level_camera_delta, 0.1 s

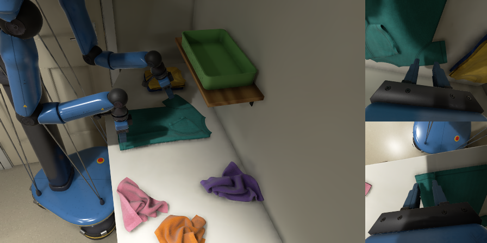R -199 897 810, -1 100 5, -30 -5 95, 33. L -2 867 1087, 36 93 10, -30 1 95, 36. Base. Camera 1759, 5 70 72, 100 -7 0

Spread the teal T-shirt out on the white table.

R497500512500500500500 L501504507500501502500 B500500500
